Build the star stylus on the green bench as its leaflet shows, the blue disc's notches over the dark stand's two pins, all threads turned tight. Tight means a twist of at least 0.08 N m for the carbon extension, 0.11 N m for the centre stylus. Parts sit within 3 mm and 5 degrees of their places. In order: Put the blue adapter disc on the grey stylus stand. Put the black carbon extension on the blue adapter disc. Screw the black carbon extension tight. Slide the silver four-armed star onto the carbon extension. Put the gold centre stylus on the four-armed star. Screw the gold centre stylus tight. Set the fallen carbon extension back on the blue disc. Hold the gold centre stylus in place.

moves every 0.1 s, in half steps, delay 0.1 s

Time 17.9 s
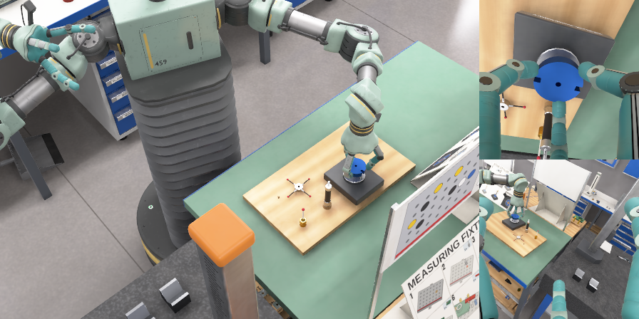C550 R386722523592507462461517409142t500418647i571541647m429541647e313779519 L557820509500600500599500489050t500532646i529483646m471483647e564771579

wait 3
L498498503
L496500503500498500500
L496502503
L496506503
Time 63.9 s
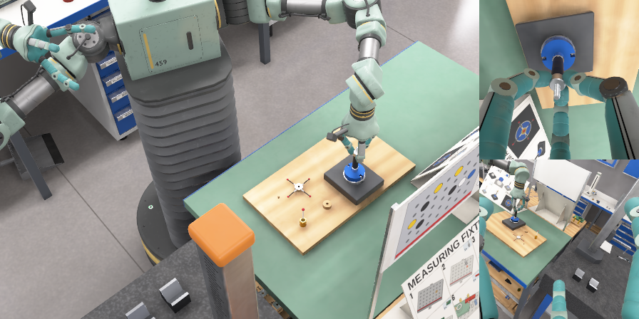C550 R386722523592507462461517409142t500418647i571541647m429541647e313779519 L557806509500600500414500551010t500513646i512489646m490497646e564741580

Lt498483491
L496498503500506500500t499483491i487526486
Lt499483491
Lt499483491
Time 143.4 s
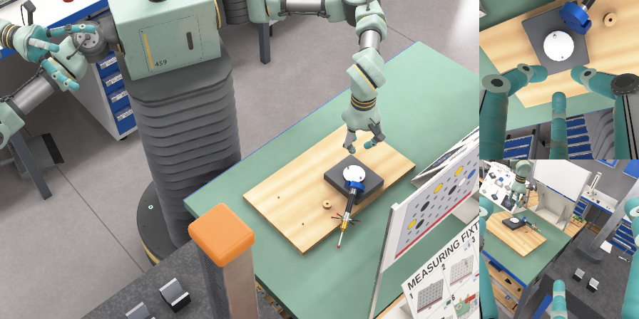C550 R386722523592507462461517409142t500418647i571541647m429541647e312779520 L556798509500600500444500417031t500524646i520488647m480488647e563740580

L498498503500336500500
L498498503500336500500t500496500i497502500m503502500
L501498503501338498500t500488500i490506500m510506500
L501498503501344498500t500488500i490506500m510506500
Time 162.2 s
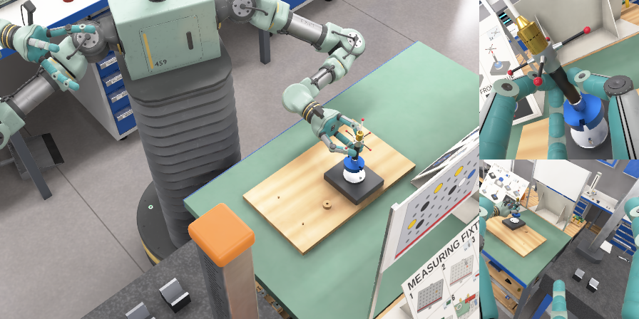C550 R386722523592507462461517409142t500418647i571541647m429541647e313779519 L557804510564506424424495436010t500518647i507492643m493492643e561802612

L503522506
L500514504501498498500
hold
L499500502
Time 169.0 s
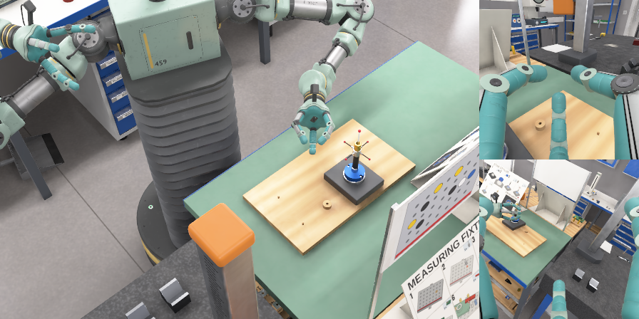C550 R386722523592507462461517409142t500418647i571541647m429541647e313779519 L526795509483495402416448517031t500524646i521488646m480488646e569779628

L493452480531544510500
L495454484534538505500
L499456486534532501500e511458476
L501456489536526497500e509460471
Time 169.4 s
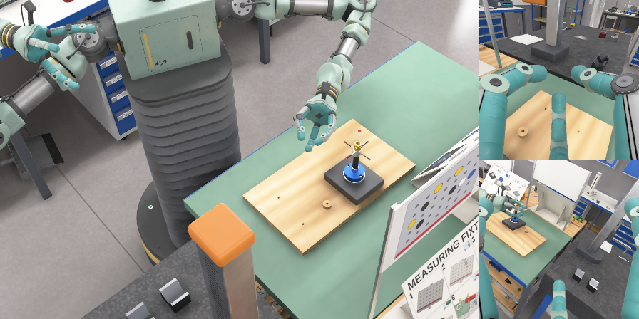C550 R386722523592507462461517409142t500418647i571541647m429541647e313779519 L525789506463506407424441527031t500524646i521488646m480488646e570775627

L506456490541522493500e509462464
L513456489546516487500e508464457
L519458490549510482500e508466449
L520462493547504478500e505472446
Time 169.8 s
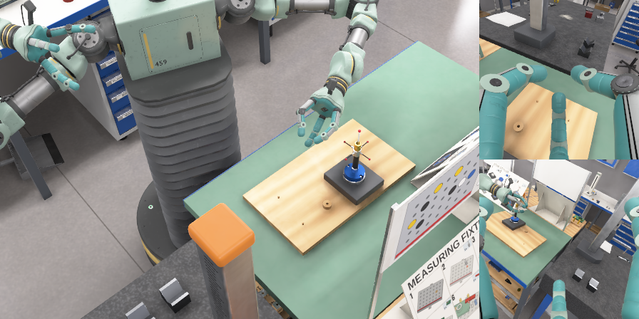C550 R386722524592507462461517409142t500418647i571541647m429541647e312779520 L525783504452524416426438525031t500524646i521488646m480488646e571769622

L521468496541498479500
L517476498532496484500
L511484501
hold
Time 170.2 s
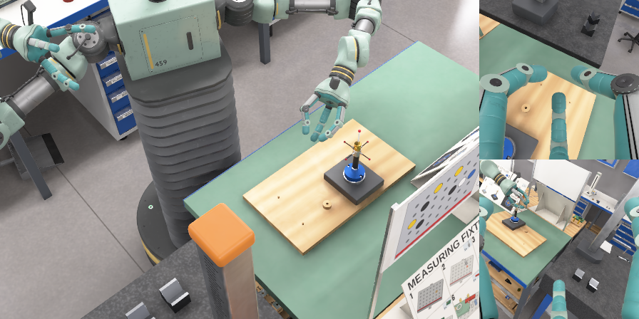C550 R386722523592507462461517409142t500418647i571541647m429541647e312779520 L528779503454546424420442513031t500524646i521488646m480488646e572765615

hold
hold
L499496502
hold
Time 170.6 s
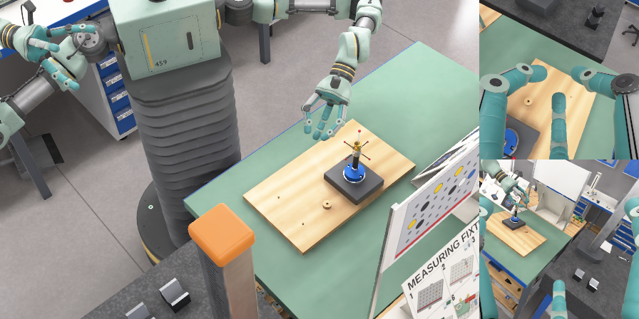C550 R386722524592507462461517409142t500418647i571541647m429541647e312779520 L529779503456551426419443509031t500524646i521488646m480488646e572764614

L499496502501500498500
L505492503507498495500
L511488501517494491500
L518484501528490486500
L524482502535484483500
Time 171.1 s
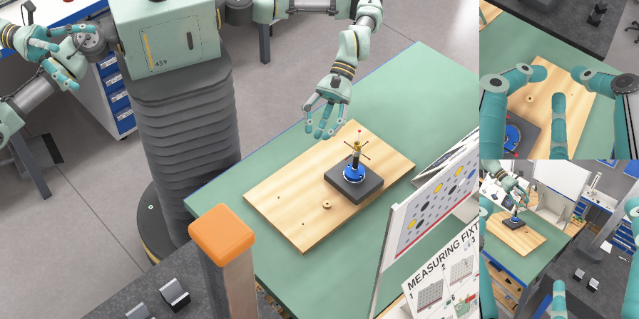C550 R386722524592507462461517409142t500418647i571541647m429541647e312779520 L530778503458555428417445506031t500524646i521488646m480488646e572763613

L529480502540480481500
L532482504543474480500
L532482504543472480500
L534486505544468483500
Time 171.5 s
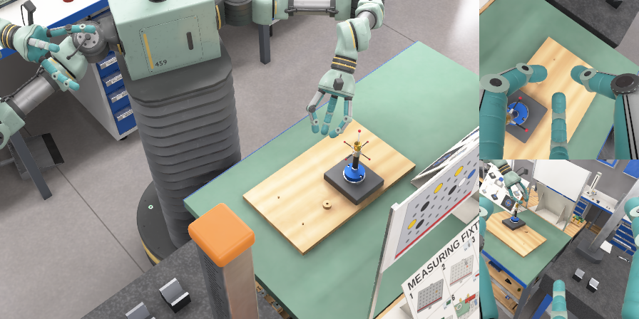C550 R386722523592507462461517409142t500418647i571541647m429541647e312779519 L534776504471572437413453487031t500524646i521488646m480488646e572759605

L533488507542466487500
L533492507540462490500
L533494507539460492500
L533494507536458493500
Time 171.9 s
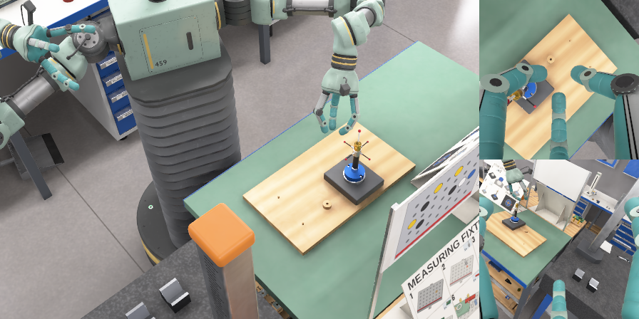C550 R386722523592507462461517409142t500418647i571541647m429541647e312779520 L540775504486586450414464463031t500524646i521488646m480488646e570752596

L532496509534458496500
L532498509533456498500
L530500508532456500500
L530500508531454501500
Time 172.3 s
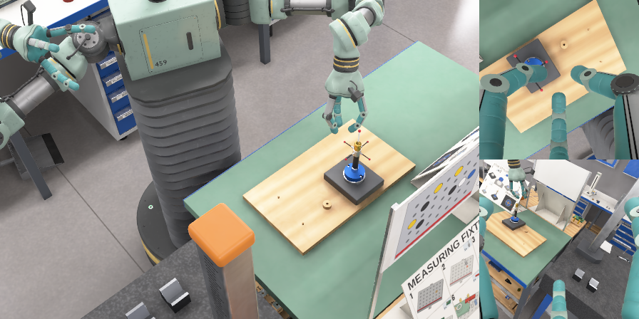C550 R386722523592507462461517409142t500418647i571541647m429541647e312779520 L546776506497594467426476437031t500524646i521488646m480488646e567745588

L530502508529454502500
L529502509528452504500
L529504509525452505500
L527504508524452506500
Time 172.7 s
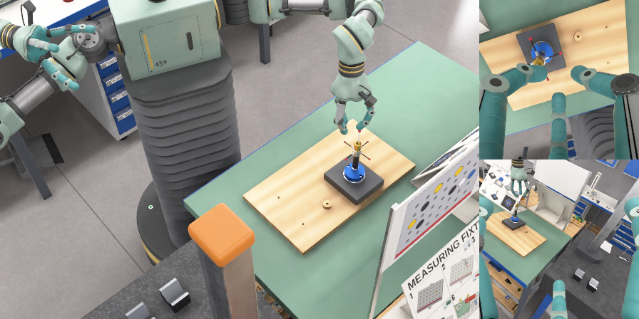C550 R386722523592507462461517409142t500418647i571541647m429541647e312779520 L550776507502598479442484420031t500524646i521488646m480488646e566742585

L527504508524450506500
L526504507524452506500
L526506507522454505500
L524514506519460506500
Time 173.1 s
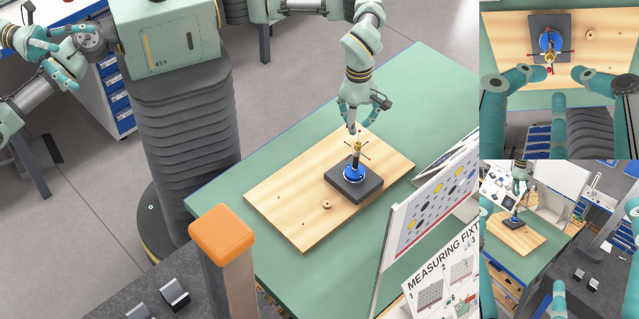C550 R386722523592507462461517409142t500418647i571541647m429541647e312779520 L554778508501600492464493407031t500524646i521488646m480488646e563740580

L518530505514470503500
L510548506
L504562505504490500500
L501560503
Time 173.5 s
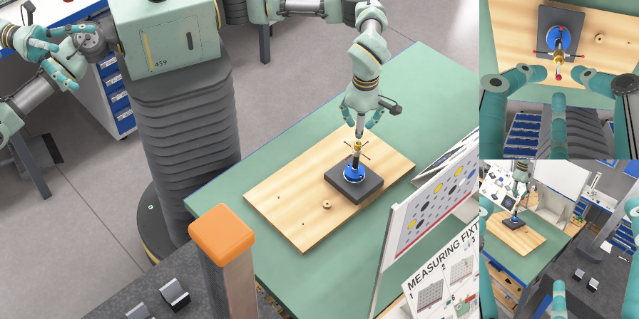C550 R386722523592507462461517409142t500418647i571541647m429541647e312779520 L557782509500600500479500402031t500524646i521488646m480488646e562740578

L501542503
hold
hold
hold
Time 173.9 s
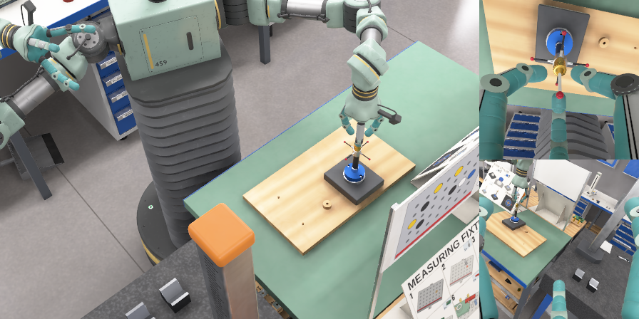C550 R386722523592507462461517409142t500418647i571541647m429541647e312779520 L557789509500600500481500402031t500524646i521488646m480488646e563745578

hold
L499514502
L499530502t500496498i495503498m505503498
L499544502t500498500i498501500m501501500
L499546502t500496499i495503498m504503498
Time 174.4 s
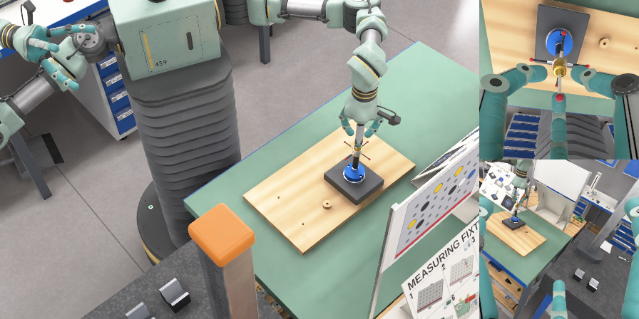C550 R386722523592507462461517409142t500418647i571541647m429541647e312779520 L557791509500600500481500402029t500523646i520489646m480488646e564746578

L499534502t500492497i490506495m510506495
L499520502t500499500i499500500m501501500
Lt500504502i504497503m496498503
Lt500503502i503498503m496498503
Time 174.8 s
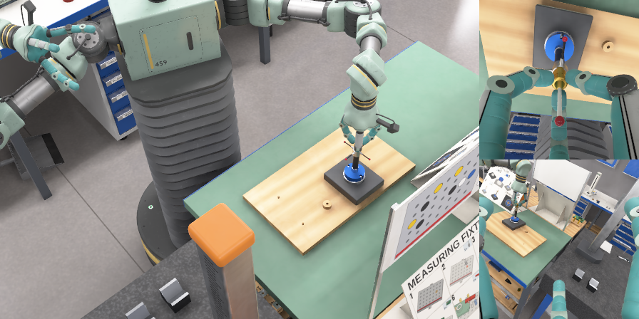C550 R386722523592507462461517409142t500418647i571541647m429541647e312779520 L557797509500600500481500402016t500517644i513492643m486492643e564749578

Lt500495498i493504497m506504497
Lt500487495i485509492m515509492
Lt500495501i498501501m504502501
Lt500502501i501499501m498498501
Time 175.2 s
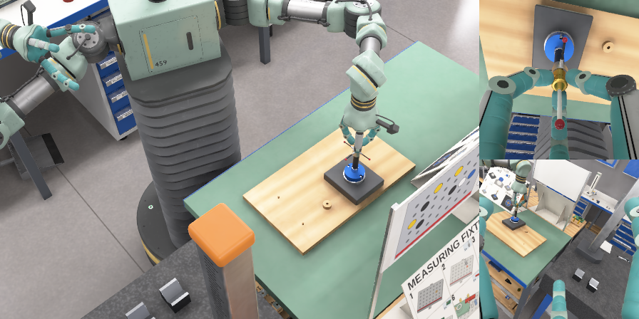C550 R386722523592507462461517409142t500418647i571541647m429541647e312779520 L557797509500600500481500402014t500516644i512493644m487493644e564749578

Lt500497498i494504497m506503497
Lt500491494i486509491m513508491
Lt500489494i485509490m515508491
Lt500489495i485509491m515508492
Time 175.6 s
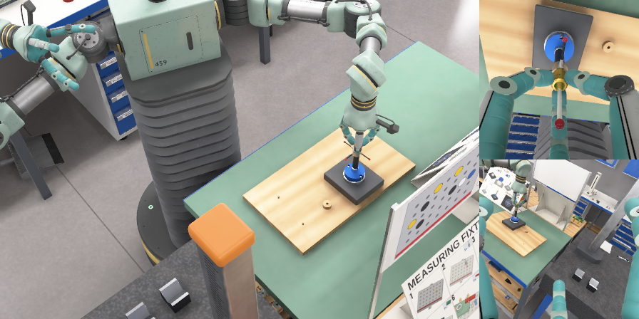C550 R386722523592507462461517409142t500418647i571541647m429541647e312779520 L557797509500600500481500402012t500515644i512493644m487493644e564749578

Li486509492
Lm514508492
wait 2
L499498502500508500500
L499498502500514500500
L499498502500520500500
L499498502500522500500
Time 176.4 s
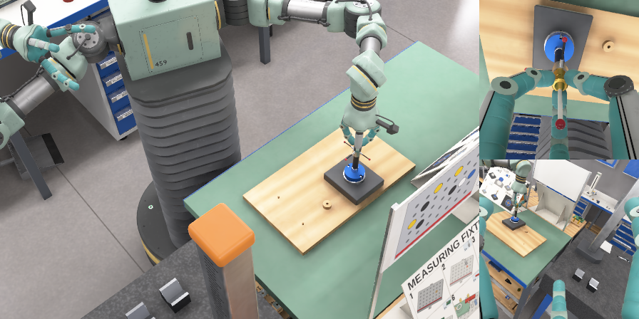C550 R386722523592507462461517409142t500418647i571541647m429541647e312779520 L557797509500600500478500402012t500515645i512493644m488493644e564749578

L499498502500520500500
L499498502500518500500
L498498503500518500500
L498498503500516500500
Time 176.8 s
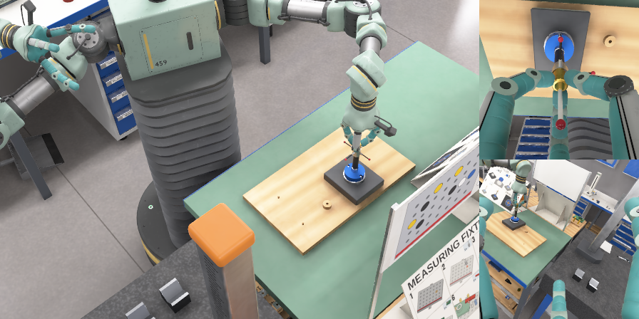C550 R386722523592507462461517409142t500418647i571541647m429541647e312779520 L557797509500600500468500405012t500515645i511492644m487494644e564749578

L498498503500516500500
L499498502500516500500i488511492m515506492
L499498502500516500500
L499498502500516500500
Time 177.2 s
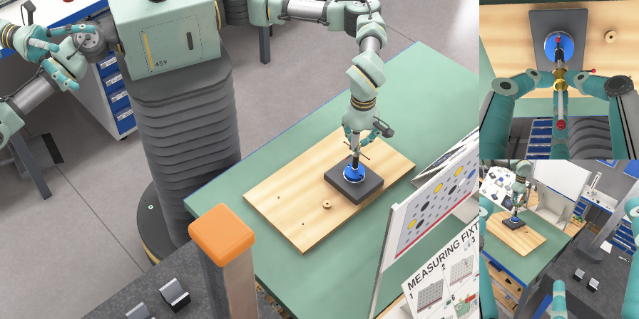C550 R386722523592507462461517409142t500418647i571541647m429541647e312779520 L557797509500600500460500408012t500515645i511492644m487495644e564748578

L499498502500516500500m516504492
L499498502500516500500
L499498502500516500500
L499498502500514500500
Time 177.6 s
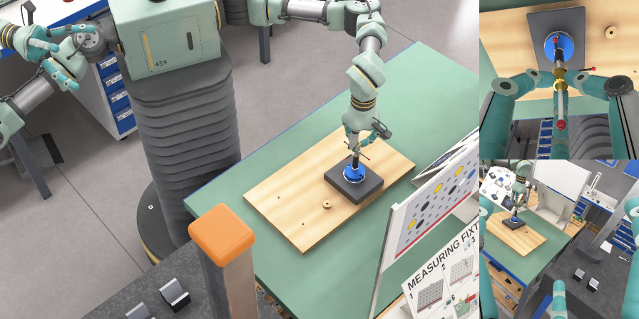C550 R386722523592507462461517409142t500418647i571541647m429541647e312779520 L557797509500600500453500412012t500515645i511492644m487495644e564748578

Li489512492m517503492
L501498503500506500500
hold
hold
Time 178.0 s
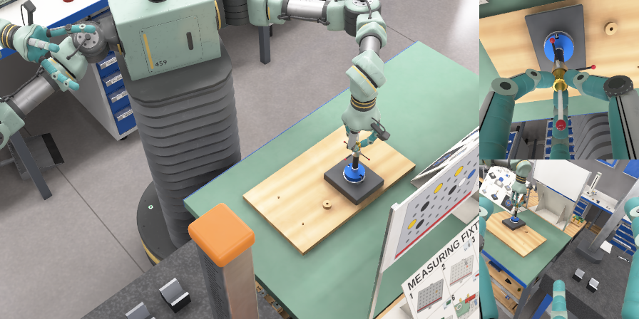C550 R386722523592507462461517409142t500418647i571541647m429541647e312779520 L557797509500600501448501415012t500515645i510492644m487495644e564748578

Li489514492
L498498503
Lm518502492
hold
L499498502499502502500
L499498502499506502500i489515491
L499498502500510500500
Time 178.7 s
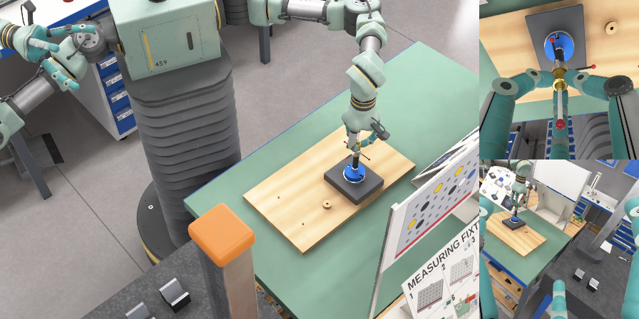C550 R386722523592507462461517409142t500418647i571541647m429541647e312779520 L557797509500600500447500415012t500515645i511492645m487495644e564748578

L499498502500512500500
L499498502500512500500i490515491m518501492
L499498502500510500500
hold
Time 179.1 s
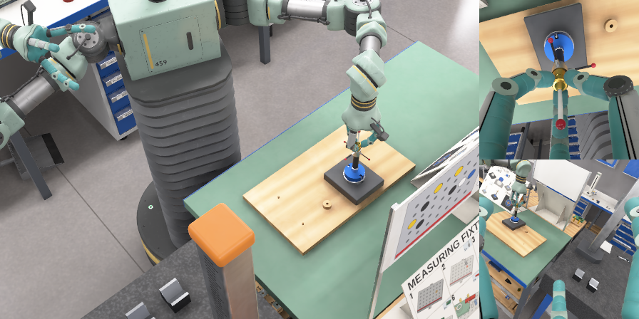C550 R386722523592507462461517409142t500418647i571541647m429541647e312779520 L557797509500600501444500417012t500515645i511492645m487495644e564747578

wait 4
Li490516491m518500491
L498500503
hold
hold
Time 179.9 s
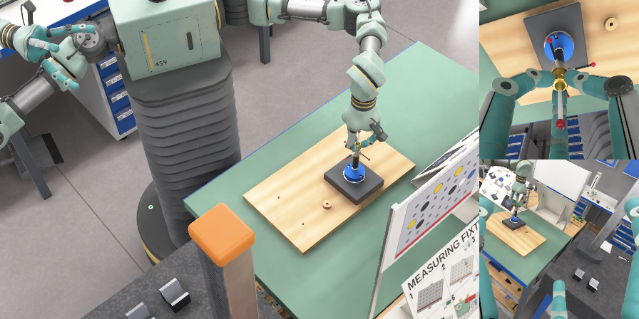C550 R386722523592507462461517409142t500418647i571541647m429541647e312779520 L557797509500600500442500419012t500515645i511492645m488494644e564747578

hold
Lt500494497i494507496m509501496
L499498502t500499500i499500500m500501500
Lt500502500i501499500m499499500
Lt500503500i503500500m498499500
Lt500504500i503499500m497498500
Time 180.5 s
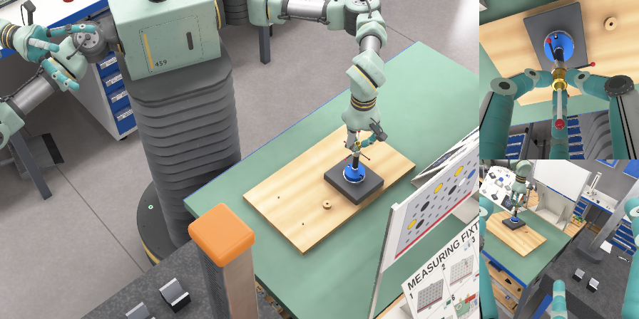C550 R386722523592507462461517409142t500418647i571541647m429541647e312779520 L556797509500600501441500419015t500517645i512490645m486493645e564747578

L499498502t500505500i506498500m495497500
Lt500505501i507497501m495496501
Li506498501m496497501
Lt500502501m497498501
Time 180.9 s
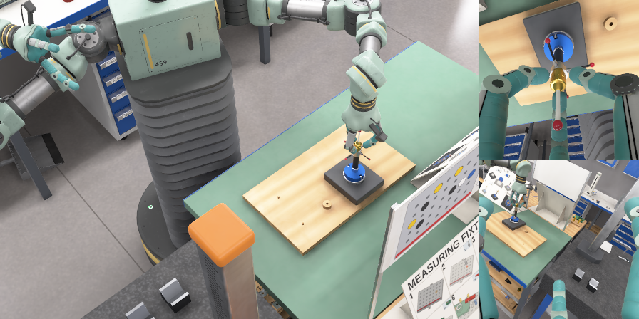C550 R386722523592507462461517409142t500418647i571541647m429541647e312779520 L556797509500600501441500419027t500522646i519488646m482490645e564747578

Lt500502501
Lm498499501
Lm499499501
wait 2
L499474502t500509500i508496501m493496500
L501450503t500514500i512493501m488493500
L500412504498500499500
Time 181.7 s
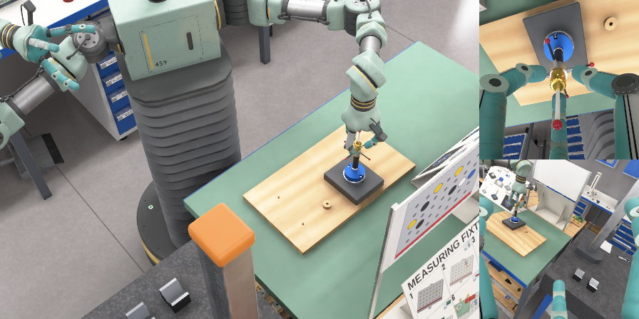C550 R386722523592507462461517409142t500418647i571541647m429541647e312779520 L556797509500600501441500419036t500526647i522487646m478487647e564747578

L501390510497498498500
L515392531491488495500
L530414558487476490500
L544446582482464488500
